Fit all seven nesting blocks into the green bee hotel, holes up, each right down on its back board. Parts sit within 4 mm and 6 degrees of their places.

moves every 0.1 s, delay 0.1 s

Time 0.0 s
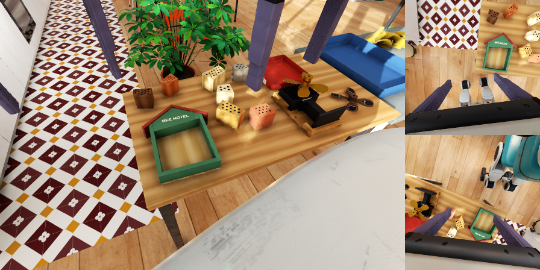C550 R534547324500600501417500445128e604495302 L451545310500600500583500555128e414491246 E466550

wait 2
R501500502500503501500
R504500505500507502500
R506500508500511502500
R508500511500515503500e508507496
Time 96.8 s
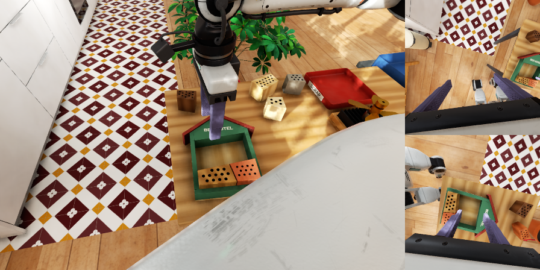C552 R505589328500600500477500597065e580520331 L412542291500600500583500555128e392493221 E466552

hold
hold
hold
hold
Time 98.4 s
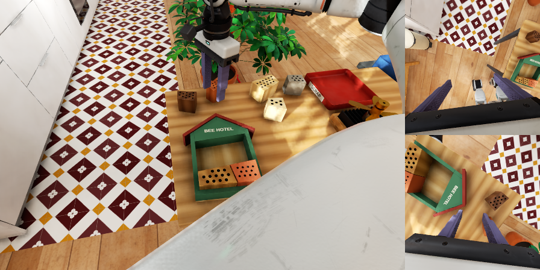C552 R509602377500600499441501581061e569528336 L412541291500600500583500555128e391493222 E466552

R502511546502489500500
R501506528502493500500
R501502514
R500501505
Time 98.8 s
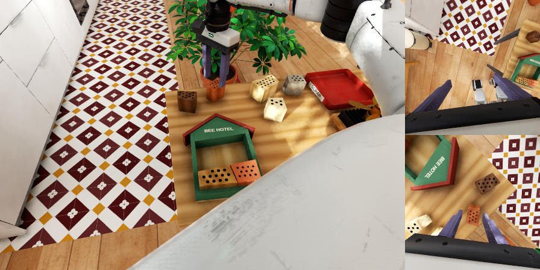C552 R511606394500600500430500571061e560531338 L412541291500600500583500555128e391493222 E466552

hold
hold
hold
hold
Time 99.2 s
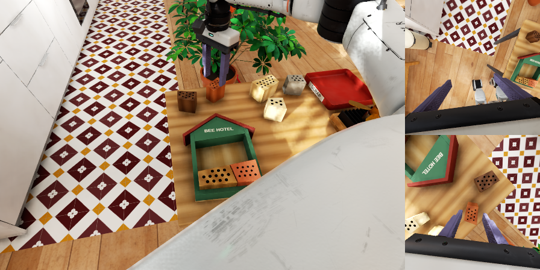C552 R511606395500600500430500571061e560531338 L412541291500600500583500555128e391493222 E466552

hold
R501503500
R501507500
R501514499
R501519499
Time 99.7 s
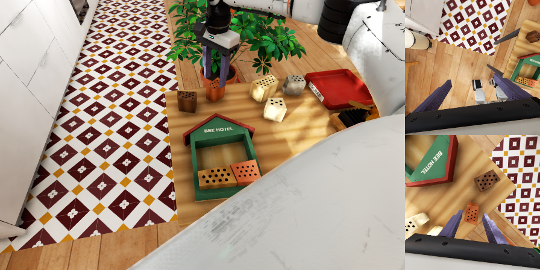C552 R511609394500600501430500571061e560532338 L412541291500600500583500555128e391493222 E466552

R501516500
R500510501
R499504500
hold
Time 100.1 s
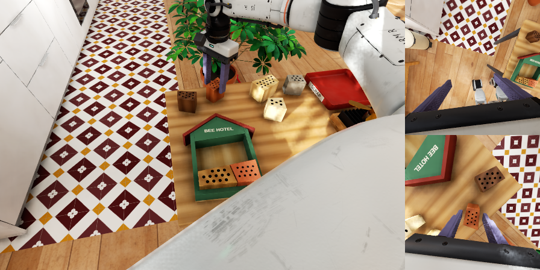C552 R511614395500600500430500571061e559534338 L412541291500600500583500555128e391493222 E466552

hold
hold
R500500500499500500460
R500500500499500500460
R500500500500500500460
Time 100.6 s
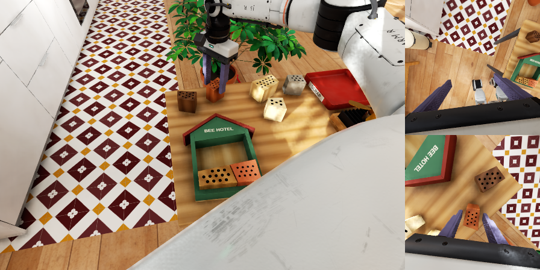C552 R511614394500600500430500571051e559535338 L412541291500600500583500555128e391493222 E466552

R501500500500500500460
R501500500500500500490
R500500500500500500490
R500494500500500500490
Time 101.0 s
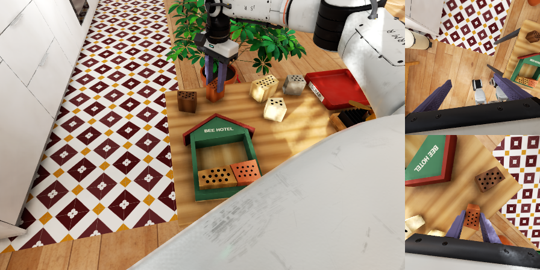C552 R511614394500600500430500571042e559535338 L412541291500600500583500555128e391493222 E466552

R500484500
R498466492500502500500
R496447478500507500500
R494449460500512500500
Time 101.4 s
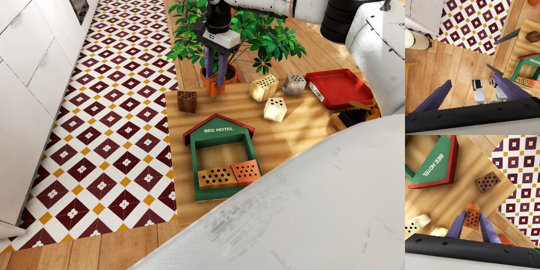C552 R510600390500600500433500575042e564528337 L412541291500600500583500555128e391493221 E466552

R492468444499516500500e530482492
R491487434499519500500e527489492
R491497431499521500500e522494493
R491500431498521500500
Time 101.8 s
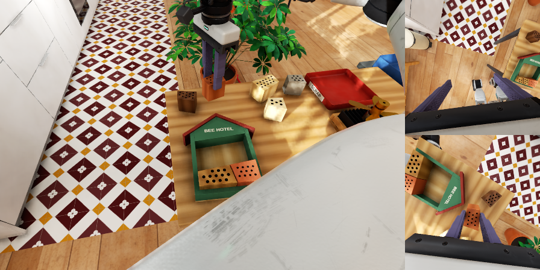C552 R506591364500600502456498590042e576522334 L412541291500600500583500555128e391493222 E466552

R490500431498521500500
R491502435499520499500
R492505443499517499500
R494506459498512500500
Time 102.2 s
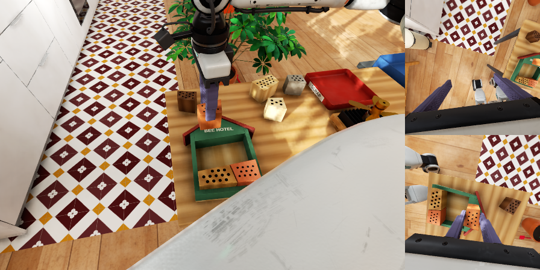C552 R502592336500600501484499599042e577521333 L412541291500600500583500555128e391493222 E466552

R497506480498506500500
R498505494
hold
R500500500
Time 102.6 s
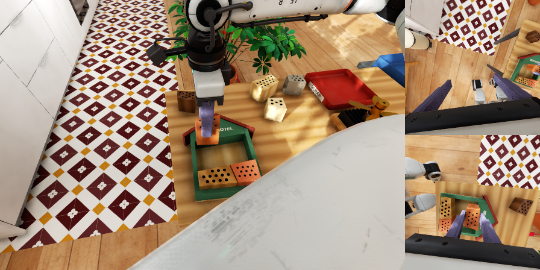C552 R501594331500600500489500599042e576522334 L412541291500600500583500555128e391493222 E466552

hold
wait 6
R499504500501501500500
R498509499
R499514499500501500500
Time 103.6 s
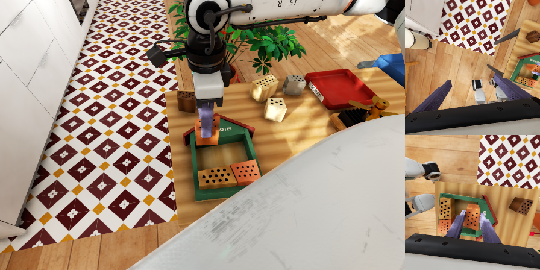C552 R501596331500600501490499599042e576523334 L412541291500600500583500555128e391493222 E466552

R500517500
R500518501e499505501
R500519500e499504501
R499519500e499504501
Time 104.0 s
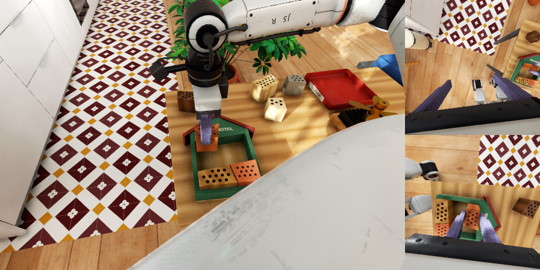C552 R501604331500600500490500600042e575525334 L412541291500600500583500555128e391493222 E466552

R498518500
R499516501
R499514501
R500509500
